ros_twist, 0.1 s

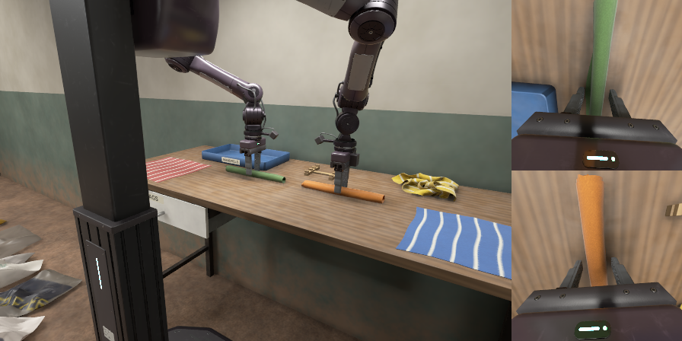R 461 -343 877, 0 0 -100, 100 1 0, 54. L 456 1 877, 0 0 -100, -100 0 0, 46. Base. Camera -459 -627 1202, 80 54 -28, 56 -83 0

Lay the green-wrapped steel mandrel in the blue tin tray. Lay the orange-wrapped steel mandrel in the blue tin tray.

right_twist: {linear: {x: 0.000, y: -0.001, z: -0.021}, angular: {x: 0.00, y: 0.00, z: 0.00}}
right_gripper: {position: 0.054}
left_twist: {linear: {x: -0.002, y: 0.000, z: -0.024}, angular: {x: 0.00, y: 0.00, z: 0.00}}
left_gripper: {position: 0.046}
cmd_vel: {linear: {x: 0.000, y: 0.000}, angular: {z: 0.00}}
